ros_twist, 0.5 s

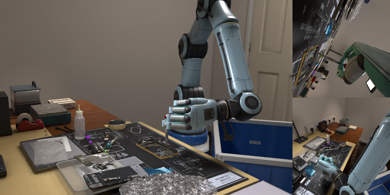R 299 500 115, 96 -23 -14, 24 97 6, 0, tips 22 45 128, 23 64 130, 8 53 75, -12 51 67, -26 49 61. Camera 180 1314 361, 21 -96 -21, -98 -21 2

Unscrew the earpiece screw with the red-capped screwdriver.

twist: {linear: {x: -0.003, y: -0.003, z: -0.005}, angular: {x: 0.00, y: 0.00, z: 0.00}}
gripper: {position: 0.000}
thumb: {thumb_x: 0.000, thumb_y: 0.000, thumb_z: 0.000}
index: {index_x: 0.000, index_y: 0.000, index_z: 0.000}
middle: {middle_x: 0.000, middle_y: 0.000, middle_z: 0.000}
ring: {ring_x: 0.000, ring_y: 0.000, ring_z: 0.000}
little: {little_x: 0.000, little_y: 0.000, little_z: 0.000}
